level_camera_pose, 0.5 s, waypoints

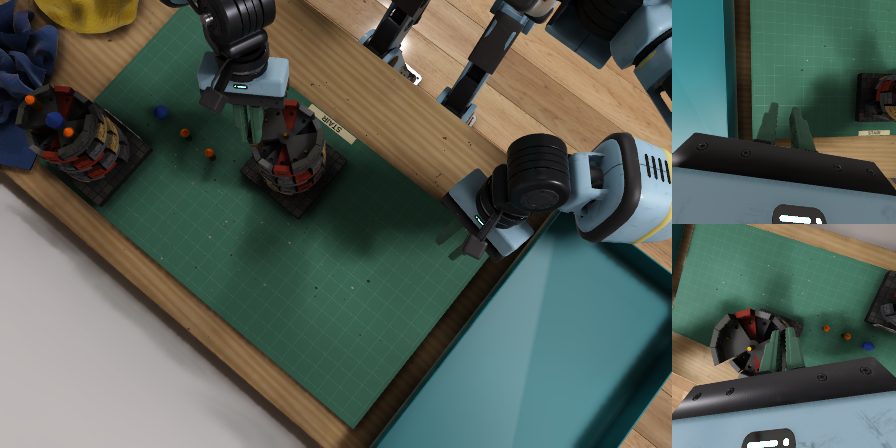R -128 886 296, -3 90 -44, -99 2 11, 7. L 160 918 137, -34 90 -27, -63 -1 78, 18. Base. Camera 1080, -1 98 18, 100 1 0
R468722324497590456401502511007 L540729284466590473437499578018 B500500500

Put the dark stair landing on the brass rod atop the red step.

R468722324497590456401502511018
